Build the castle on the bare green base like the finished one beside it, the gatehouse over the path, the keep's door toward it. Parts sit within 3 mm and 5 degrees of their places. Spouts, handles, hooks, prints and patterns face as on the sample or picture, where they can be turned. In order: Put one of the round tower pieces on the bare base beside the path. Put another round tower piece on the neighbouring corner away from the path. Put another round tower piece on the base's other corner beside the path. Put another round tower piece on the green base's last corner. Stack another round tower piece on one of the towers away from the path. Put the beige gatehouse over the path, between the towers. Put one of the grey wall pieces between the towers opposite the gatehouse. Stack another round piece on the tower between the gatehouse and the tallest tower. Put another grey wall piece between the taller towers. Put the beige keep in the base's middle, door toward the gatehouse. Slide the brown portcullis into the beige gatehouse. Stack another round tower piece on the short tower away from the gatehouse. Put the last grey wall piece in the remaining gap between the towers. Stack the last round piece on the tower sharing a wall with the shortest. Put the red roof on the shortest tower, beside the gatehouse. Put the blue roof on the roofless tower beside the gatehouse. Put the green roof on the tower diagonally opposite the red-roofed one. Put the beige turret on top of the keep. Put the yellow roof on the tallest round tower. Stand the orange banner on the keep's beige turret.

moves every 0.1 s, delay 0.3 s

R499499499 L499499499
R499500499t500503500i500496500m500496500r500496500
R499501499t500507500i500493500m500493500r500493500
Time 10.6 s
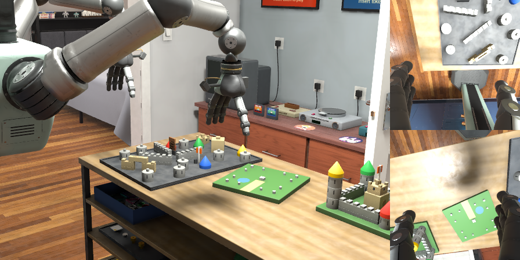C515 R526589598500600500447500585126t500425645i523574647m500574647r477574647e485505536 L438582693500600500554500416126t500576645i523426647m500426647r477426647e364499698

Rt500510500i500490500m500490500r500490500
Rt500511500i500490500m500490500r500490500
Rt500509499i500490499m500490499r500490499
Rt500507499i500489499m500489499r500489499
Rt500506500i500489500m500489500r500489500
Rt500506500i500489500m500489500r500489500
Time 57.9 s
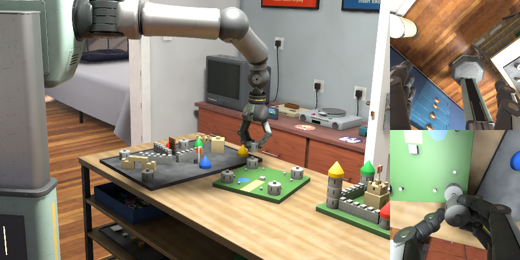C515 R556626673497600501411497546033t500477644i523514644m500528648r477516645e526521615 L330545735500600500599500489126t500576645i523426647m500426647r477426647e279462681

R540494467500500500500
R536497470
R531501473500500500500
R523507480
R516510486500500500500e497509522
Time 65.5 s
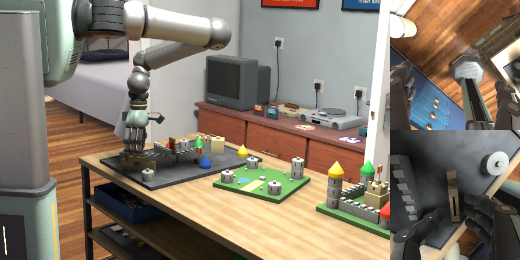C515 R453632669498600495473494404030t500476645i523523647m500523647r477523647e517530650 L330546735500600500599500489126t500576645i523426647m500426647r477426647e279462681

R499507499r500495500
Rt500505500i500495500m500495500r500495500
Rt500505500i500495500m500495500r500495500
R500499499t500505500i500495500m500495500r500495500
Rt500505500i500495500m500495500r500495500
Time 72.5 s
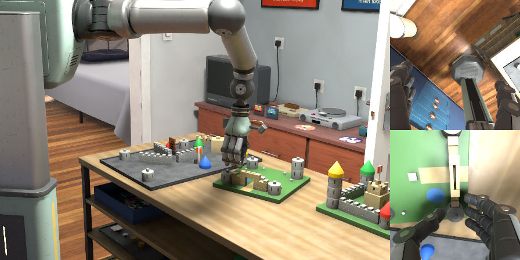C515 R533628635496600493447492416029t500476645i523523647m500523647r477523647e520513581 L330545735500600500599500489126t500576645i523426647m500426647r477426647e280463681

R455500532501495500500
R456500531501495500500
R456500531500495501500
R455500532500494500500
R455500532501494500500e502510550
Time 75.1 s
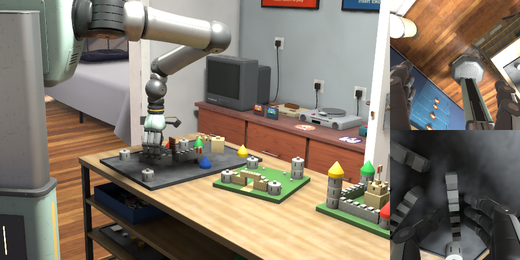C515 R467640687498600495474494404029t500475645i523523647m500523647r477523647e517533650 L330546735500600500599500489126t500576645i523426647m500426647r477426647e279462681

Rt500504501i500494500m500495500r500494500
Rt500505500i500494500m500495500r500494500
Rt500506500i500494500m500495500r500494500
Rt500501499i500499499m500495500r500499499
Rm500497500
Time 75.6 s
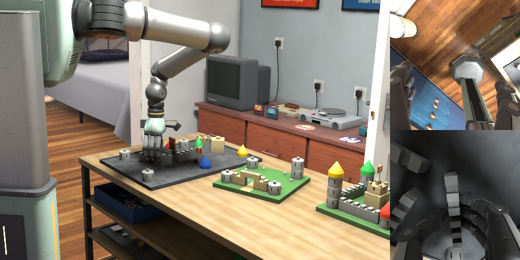C515 R467642687498600495474495404017t500481645i523514647m500515647r477514647e516533650 L330546735500600500599500489126t500576645i523426647m500426647r477426647e279462681

R499494499t500511495i500493497m500496498r500493497
R500488499t500521491i500488496m500492496r500489496
R504480498t500528487i500485494m500488494r500485494
R512475496500501500500t500526487
R524476493500503500500
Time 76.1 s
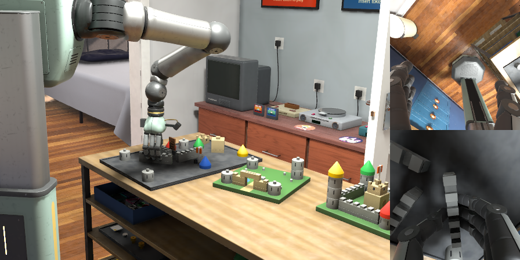C515 R466641687498600495474495404012t500482645i523511647m500512647r477512646e517533650 L330546735500600500599500489126t500576645i523426647m500426647r477426647e279462681

R537479490500504500500m500488494
R546485487499504500500
R552489486499505500500
R552492486500505500500
R553493486500505500500
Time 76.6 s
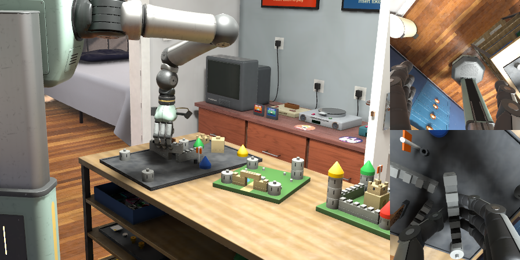C515 R479629684498600495470495405010t500483645i523511647m500511646r477511646e522526639 L330546735500600500599500489126t500576645i523426647m500426647r477426647e279462681

R551493486500505500500
R552493486500505499500
R551493487499505499500
R552493486499505500500
R551493486500505500500
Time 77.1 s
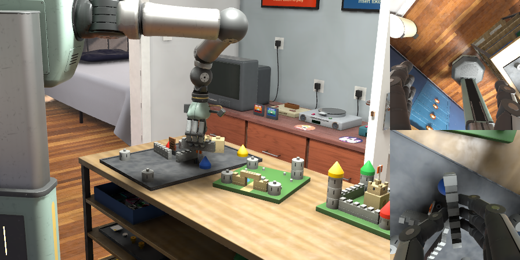C515 R505626677497600495462494408010t500483645i523511647m500511646r477511646e526521618 L330545735500600500599500489126t500576645i523426647m500426647r477426647e279462681

R552493486500505499500
R553493486500505499500
R552493486500505500500
R551495486500505500500
R551498487500505500500
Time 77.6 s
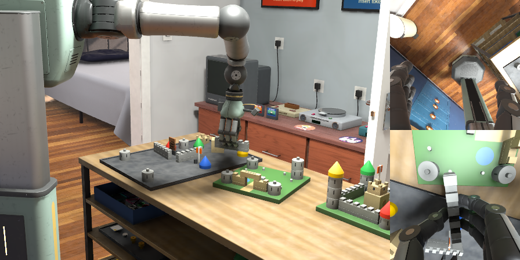C515 R534623669496600494453493412010t500484645i523511647m500511646r477511646e526519608 L330546735500600500599500489126t500576645i523426647m500426647r477426647e279462681

R546503488499505499500
R540509489499504499500
R529516492500503499500
R518521495e500507520
R508523496
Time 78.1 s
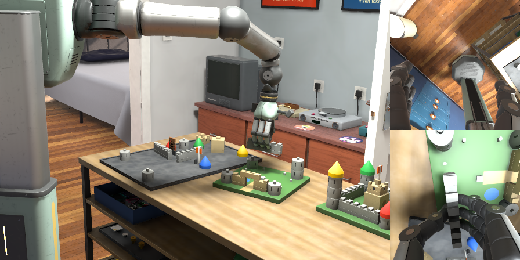C515 R563622662495600494445492417010t500484645i523511647m500511646r477511646e526520611 L330545735500600500599500489126t500576645i523426647m500426647r477426647e279462681

R502522499
R498518498
R499510499
R499503499
hold
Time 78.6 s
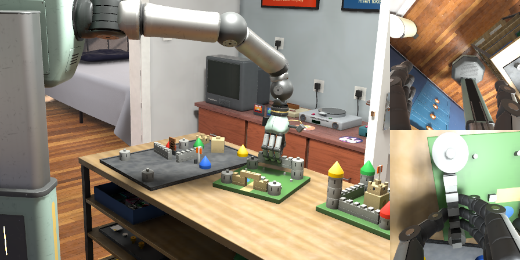C515 R571635660495600494443492418010t500484645i523511647m500511646r477511646e526524621 L330546735500600500599500489126t500576645i523426647m500426647r477426647e279462681

hold
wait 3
R498498499
hold
hold
hold
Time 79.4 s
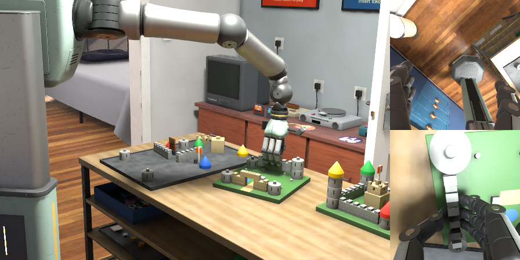C515 R571637660495600495443493418010t500484645i523511647m500511646r477511646e526525622 L330546735500600500599500489126t500576645i523426647m500426647r477426647e279462681

R498499499499501500500
R498500499
R498501499499501500500
R498502499
R498503499
R499504499
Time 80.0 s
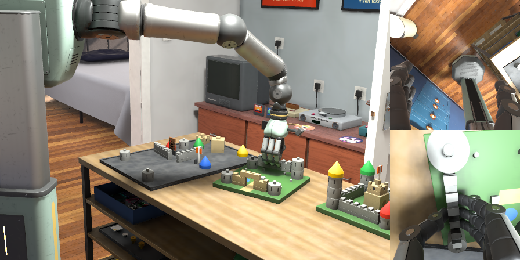C515 R570637660495600493442492419010t500484645i523511647m500511646r477511646e525525622 L330546735500600500599500489126t500576645i523426647m500426647r477426647e279462681

R499505499
R499505499
R499506499
R499505499
hold
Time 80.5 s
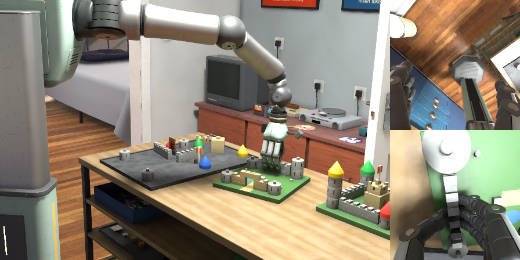C515 R570639660495600493442491419010t500484645i523511647m500511646r477511646e525526624 L330545735500600500599500489126t500576645i523426647m500426647r477426647e279462681

R499503499
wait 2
R499501499t500513495i500492497m500493497r500493497
R499500499t500499500i500499500m500499500r500499500
R499499499i500501500m500501500r500501500
hold
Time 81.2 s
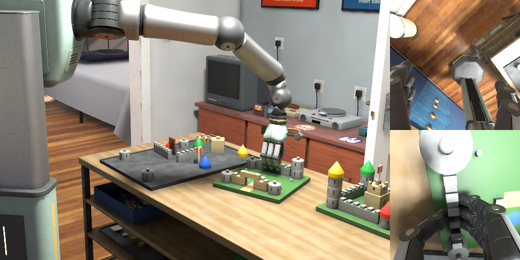C515 R570641660495600493442492419010t500484644i523511647m500511646r477511646e525527625 L330546735500600500599500489126t500576645i523426647m500426647r477426647e280462681

R499498499t500500499i500501500m500501500r500501500
R498497499t500499500m500501500r500501500
R498492499t500495500i500505500m500505500r500505500
R498486499t500491500i500510500m500509500r500510500
R496478498r500509500
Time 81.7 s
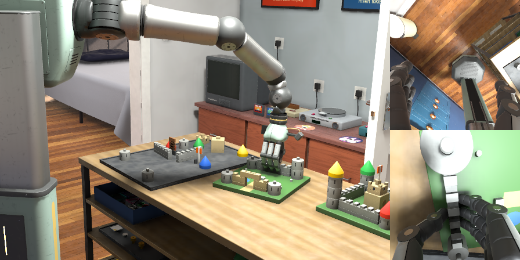C515 R570640660495600493442491419015t500481645i523513647m500513646r477514647e525527624 L330546735500600500599500489126t500576645i523426647m500426647r477426647e279462681

R491474497500498500500t500499500i500503500m500502500r500502500
R480475496501494501500t500499500i500502499m500503500r500502499
R467479494502490502500t500496500i500505499m500505500r500504499
R456485492502486502500t500492500i500509500m500509500r500509500
R448491491502484503500t500489500i500511500m500511500r500511500
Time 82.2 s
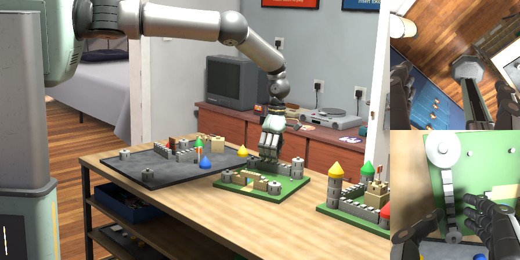C515 R567631659495600493444492418029t500474645i523521647m500521646r477521647e526523618 L330545735500600500599500489126t500576645i523426647m500426647r477426647e279462681

R445496491502483503500t500492500i500509500m500509500r500509500
R444500490502482503500t500496500r500506500
R446501491502483504500e497499481 Le501500501
R445501491502483504500
R445501491502483504500
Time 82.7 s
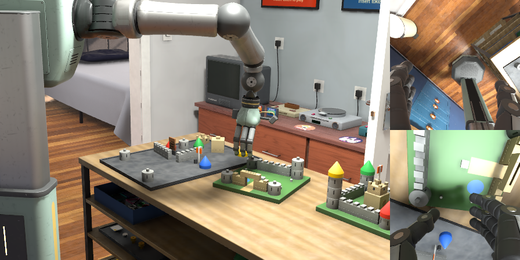C515 R542626655493600495469493405049t500465645i523532647m500532646r477532646e525517600 L330545735500600500599500489126t500576645i523426647m500426647r477426647e279462681

R444501490501483504500
R446501491501483504500
R446501491501483504500
R446501491501483504500
R446501491501483504500e502505511
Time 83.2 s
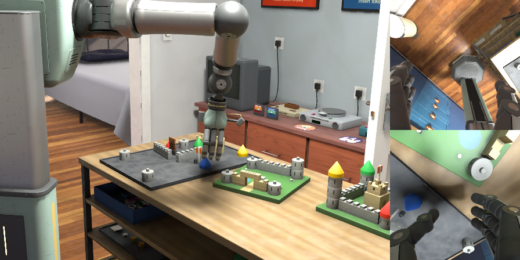C515 R512627651488599495502496400051t500465645i523534647m500534646r477534646e524516592 L330545735500600500599500489126t500576645i523426647m500426647r477426647e280462681

R446501490500483504500e502507516
R446501491500483504500
R451502492500485504500
R456505492499487503500
R466507495500489503500
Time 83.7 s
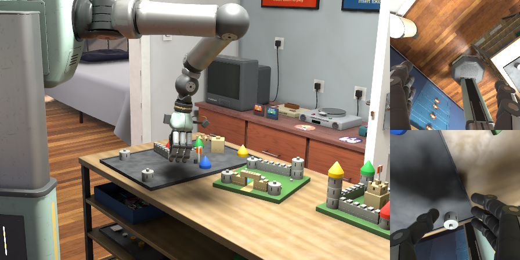C515 R483628647484598492534498406051t500465645i523534647m500534646r477534646e525518597 L330545735500600500599500489126t500576645i523426647m500426647r477426647e280462681

R475509496500492502500
R485509496500496501500
R492508498
R498504499
hold
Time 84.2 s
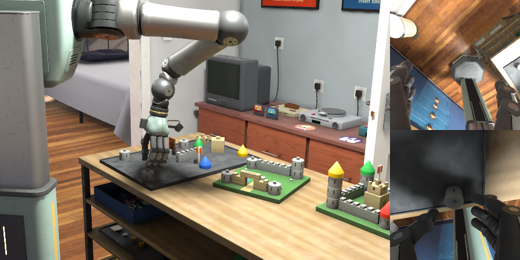C515 R465631645481598488552500415051t500465645i523534647m500534646r477534646e526523612 L330546735500600500599500489126t500576645i523426647m500426647r477426647e280462681

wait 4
R500500499
hold
R500500499
hold
hold
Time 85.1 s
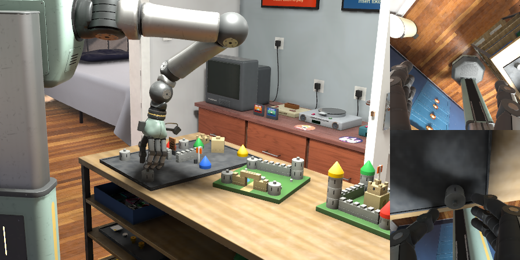C515 R463633644481597488553500415051t500465645i523534647m500534646r477534646e526524614 L330546735500600500599500489126t500576645i523426647m500426647r477426647e280462681

R500505499
R500511499
R500517499
R500518500t500501500i500498500m500499500r500499500
R500515499t500505500i500495500m500495500r500495500
R499509499t500508500i500491500m500492500r500492500e499502509
R499503499t500511500i500489500m500489500r500489500
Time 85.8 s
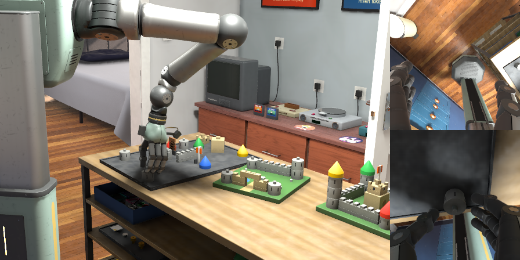C515 R464638644481597488553500415051t500465645i523534647m500534646r477534646e526526616 L330546735500600500599500489126t500576645i523426647m500426647r477426647e280462681

Rt500512500i500488500m500488500r500488500
Ri500488500m500492500r500489500
Rt500498500i500489500m500501500r500489500
Rt500509497i500498499m500493498r500499499
Rt500519493i500496497m500487496r500496497
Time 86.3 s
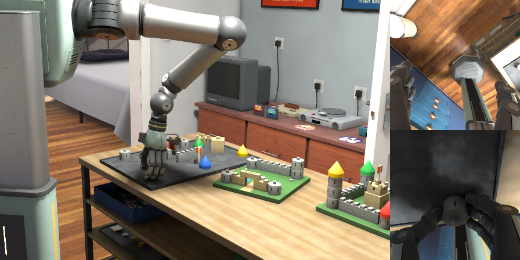C515 R464643645481597488553500415036t500473645i523523647m500526647r477524646e526527619 L330546735500600500599500489126t500576645i523426647m500426647r477426647e280462681

Rt500528488i500494496m500483495r500494496
Rt500525490
R499499499t500524490i500492497m500479494r500491497
R499494499t500523491i500491497m500478494
R500488499m500477493
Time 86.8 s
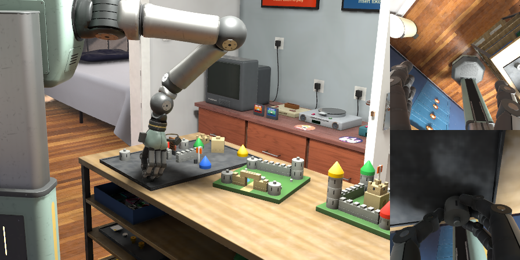C515 R464643644481597488553500415034t500476644i523515645m500528647r477516645e526527619 L330546735500600500599500489126t500576645i523426647m500426647r477426647e280462681

R504481498500501500500i500493498
R510477496500504500500
R520478495500510500500
R530482492499514500500
R537486491499517500500
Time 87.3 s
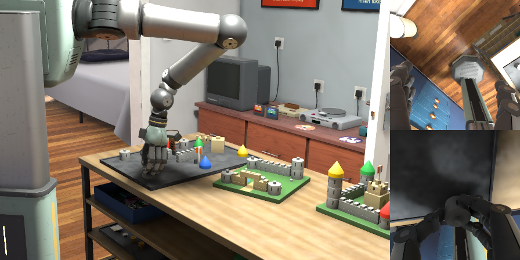C515 R464638644481597488553500415033t500477644i523514645m500528647r477516645e526525615 L330546735500600500599500489126t500576645i523426647m500426647r477426647e280462681

R541490490499518499500
R543493490500519499500
R541496490500519500500e490491464
R542496490499519500500e490495470
R541496489499519499500e491494477
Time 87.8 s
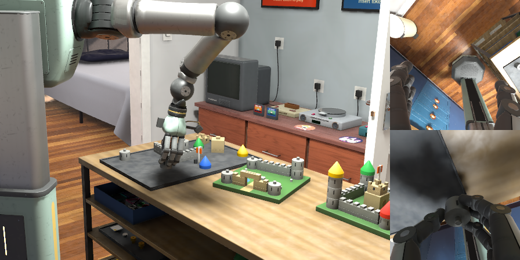C515 R479630641479597492532499405033t500477644i523514645m500528647r477516645e524516592 L330545734500600500599500489126t500576645i523426647m500426647r477426647e280462681

R541496488499519499500e491496479
R541495488500519499500
R540496488500518500500
R541496487499518500500i500494498r500492498
R541496487499519499500
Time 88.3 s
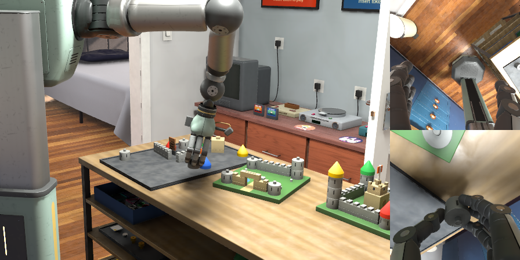C515 R504627635477597499493497400033t500477644i523514645m500528647r477516645e518512576 L330546735500600500599500489126t500576645i523426647m500426647r477426647e280462681

R541495486499519499500e496500492
R540495485500519500500e496503492
R539496485500519500500e498503496
R540496484499519500500e500503499
R539496484499518500500
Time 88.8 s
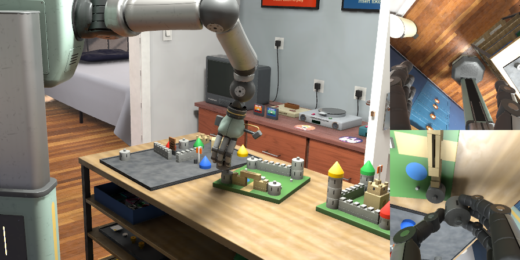C515 R527625628478597506458496409033t500477644i523514645m500528647r477516645e515510570 L330545735500600500599500489126t500576645i523426647m500426647r477426647e280462681

R539496484499518500500
R538497485500518499500
R533500486500516499500m500476492
R529503486500514500500
R523507490500511500500
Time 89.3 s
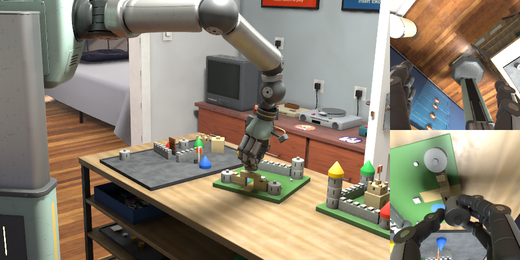C515 R549624619480597513429495429033t500477644i523514645m500528647r477516645e515512570 L330545735500600500599500489126t500576645i523426647m500426647r477426647e280463681

R515510493499508500500
R508510496
R503507498500501499500
R499503499
hold
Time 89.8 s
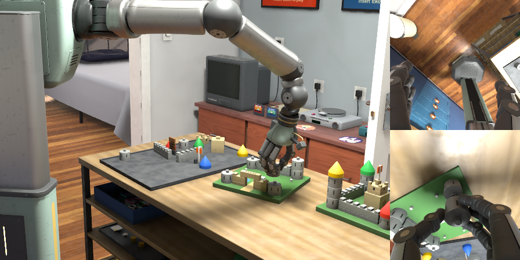C515 R563626614483597517415494447033t500477644i523514645m500528647r477516645e517514575 L330545735500600500599500489126t500576645i523426647m500426647r477426647e280463681

hold
R499499499
Ri500495499r500493498
R499500500499501500500
R498501499499502500500e500506499
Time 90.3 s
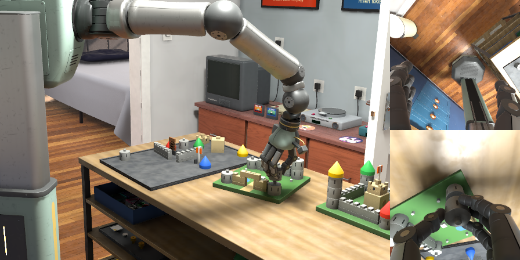C515 R564629613484597516414495449033t500477644i523514645m500528647r477516645e518515576 L330545735500600500599500489126t500576645i523426647m500426647r477426647e280463681

R498501499499502499500e500504498
R499501499499502499500e501500501
R499502499e502501503
R499504499
R499505500
